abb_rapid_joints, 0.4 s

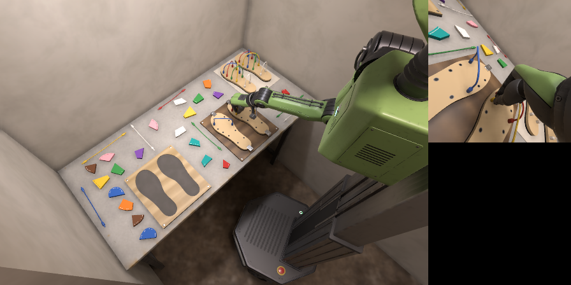R joints -4 13 82 -39 8, 463 -287 57, 5 -15 -99, 99 -9 7, 0, tips 15 39 126, 17 51 125, 6 44 67, -10 42 60. Torso joints 918. Base. Camera 226 456 1105, 21 -44 -87, -89 -45 1
MoveAbsJ [-3.6,13.4,81.7,-38.5,8.4], vmax, fine, tool0;
g_MoveTo 0.0;
Set_thumb [15.2,38.8,126.1];
Set_index [16.7,50.7,125.3];
Set_middle [6.4,43.8,66.6];
Set_ring [-9.8,42.1,59.6];
Set_torso [918.1];
Set_base [0.0,0.0,0.0];

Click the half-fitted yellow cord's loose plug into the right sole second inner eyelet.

MoveAbsJ [-3.1,13.3,78.8,-36.8,8.3], vmax, fine, tool0;
Set_thumb [15.6,52.8,121.5];
Set_index [18.6,41.0,121.4];
Set_middle [6.4,43.8,66.7];
Set_ring [-9.8,42.1,59.7];
